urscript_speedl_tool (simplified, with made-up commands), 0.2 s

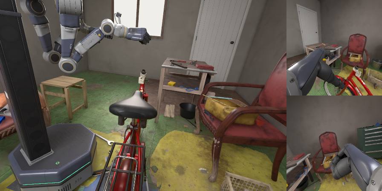R 26 24 888, 57 52 64, 82 -37 -43, 0, tips 26 43 80, 17 46 124, 6 44 75, -10 40 66, -22 39 60. L -293 39 1178, 68 64 -35, -69 40 -61, 96, tips 15 12 123, 21 -106 124, 4 -106 125, -13 -107 122, -28 -104 102. Camera 989, 3 39 92, 100 -8 0

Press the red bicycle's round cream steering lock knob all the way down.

right: speedl(in_tool([-0.041, -0.077, 0.089, 0.09, 0.03, -0.64]), a=5)
right: rq_move(255)
right: set_thumb([0.000, 0.005, -0.003])
right: set_index([0.001, -0.006, -0.004])
right: set_middle([0.000, 0.000, 0.000])
right: set_ring([0.000, 0.000, 0.000])
right: set_little([0.000, 0.000, 0.000])
left: speedl(in_tool([-0.002, 0.000, -0.002, 0.00, 0.00, 0.00]), a=5)
left: rq_move(0)
left: set_thumb([0.000, 0.000, 0.000])
left: set_index([0.000, 0.000, 0.000])
left: set_middle([0.000, 0.000, 0.000])
left: set_ring([0.000, 0.000, 0.000])
left: set_little([0.000, 0.000, 0.000])
